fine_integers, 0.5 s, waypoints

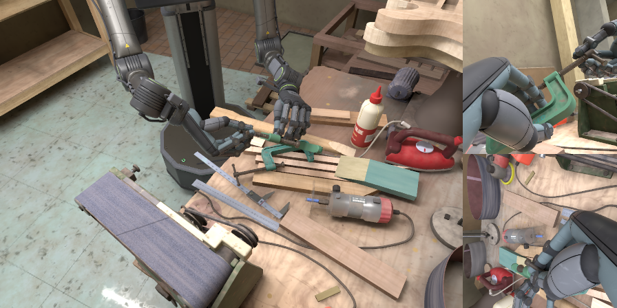R 746 101 956, -15 98 -14, 61 -2 -79, 0, tips 16 48 147, 25 59 149, 5 72 148, -15 60 144, -32 65 130. L 687 200 859, 73 -43 -54, -65 -17 -74, 20, tips 18 -38 148, 26 -76 149, 5 -75 149, -15 -74 145, -33 -73 129. Camera 1290 10 1495, -66 5 -75, 16 99 -7
74614,10058,95559,-15895,-6699,-3603,0,1615,4847,14677,2511,5921,14925,485,7172,14849,-1491,6037,14431,-3219,6468,12967,68715,20049,85891,-17718,18308,-13507,1957,1785,-3775,14808,2566,-7553,14851,465,-7472,14887,-1493,-7383,14481,-3267,-7293,12929

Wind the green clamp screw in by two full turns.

74748,9432,95669,-15862,-6703,-3602,242,1614,4666,14604,2322,6216,14920,484,7581,14860,-1490,6424,14427,-3309,6889,12972,68660,20073,86012,-17682,18286,-13532,425,2074,-6854,13623,2441,-5850,14239,488,-6878,14653,-1427,-7172,14355,-3276,-7295,12927
